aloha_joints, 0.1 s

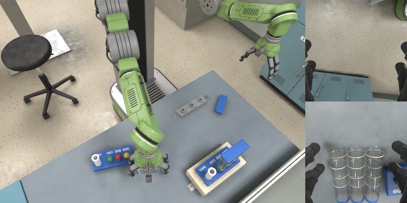R joints 21 43 25 18 31 -100 133, 640 -413 32, 4 -2 -100, -54 -84 0, 105, tips 19 -61 147, 18 61 147, -18 60 147, -18 -61 147. L joints 6 9 49 54 126 143 123, 574 239 97, 3 -2 -100, -100 -7 -3, 126, tips 18 74 147, 18 -74 147, -18 -74 147, -18 74 147. Torso joints 707. Camera 863 -557 867, -45 33 -83, 59 81 0
[0.100, 0.162, 0.849, 0.944, 2.194, 2.491, 2.140, 1.00, 0.018, 0.074, 0.147, 0.018, -0.074, 0.147, -0.018, -0.074, 0.147, -0.018, 0.074, 0.147, 0.365, 0.750, 0.443, 0.309, 0.534, -1.752, 2.319, 0.83, 0.019, -0.061, 0.147, 0.018, 0.061, 0.147, -0.018, 0.060, 0.147, -0.018, -0.061, 0.147, 0.707]

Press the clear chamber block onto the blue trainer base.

[0.100, 0.161, 0.850, 0.944, 2.193, 2.492, 2.140, 1.00, 0.018, 0.074, 0.147, 0.018, -0.074, 0.147, -0.018, -0.074, 0.147, -0.018, 0.074, 0.147, 0.362, 0.745, 0.428, 0.317, 0.512, -1.725, 2.312, 0.81, 0.019, -0.057, 0.147, 0.018, 0.059, 0.147, -0.018, 0.058, 0.147, -0.018, -0.058, 0.147, 0.707]
